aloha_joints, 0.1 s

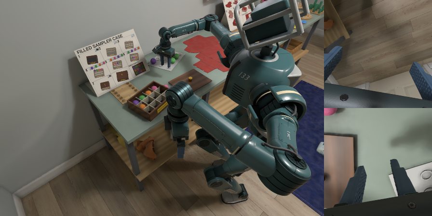R joints 111 83 -112 105 -88 88 -30, 393 -445 107, 1 0 -100, 78 -63 0, 40. L joints 124 58 -102 106 -68 102 -131, 408 274 268, 0 0 -100, 0 100 0, 110. Torso joints 265. Base. Camera 473 682 842, -2 -70 -71, -100 7 -4
[2.170, 1.013, -1.780, 1.854, -1.179, 1.772, -2.292, 1.00, 1.931, 1.452, -1.947, 1.829, -1.535, 1.537, -0.524, 0.37, 0.265, 0.000, 0.000, 0.000]

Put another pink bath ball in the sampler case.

[2.169, 1.013, -1.780, 1.853, -1.179, 1.772, -2.293, 1.00, 1.919, 1.420, -1.939, 1.863, -1.529, 1.527, -0.460, 0.48, 0.265, 0.000, 0.000, 0.000]
